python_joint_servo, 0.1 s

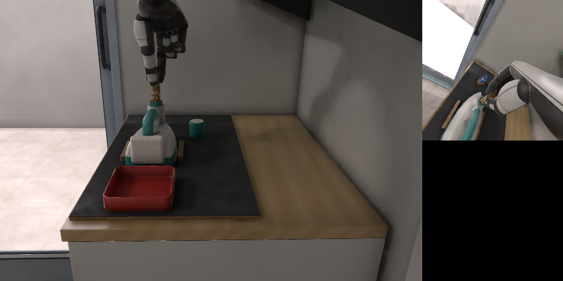R joints 14 23 93 26 52 -86, 708 -40 987, 1 0 -100, 83 56 1, 10, tips 22 50 176, 33 79 177, 9 82 177, -14 60 80, -31 59 72. Torso joints 493. Base. Camera 84 -648 1157, 76 54 -36, 58 -81 1
arm.servo_j([0.238, 0.407, 1.616, 0.462, 0.900, -1.495])
arm.gripper.move(0.010)
arm.move_thumb(0.022, 0.050, 0.176)
arm.move_index(0.033, 0.079, 0.177)
arm.move_middle(0.009, 0.082, 0.177)
arm.move_ring(-0.014, 0.060, 0.080)
arm.move_little(-0.031, 0.059, 0.072)
torso.move(0.493)
base.move(0.000, 0.000, 0.000)

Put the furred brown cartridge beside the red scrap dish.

arm.servo_j([0.254, 0.365, 1.608, 0.418, 0.951, -1.472])
arm.gripper.move(0.000)
arm.move_thumb(0.023, 0.062, 0.172)
arm.move_index(0.032, 0.074, 0.176)
arm.move_middle(0.008, 0.076, 0.175)
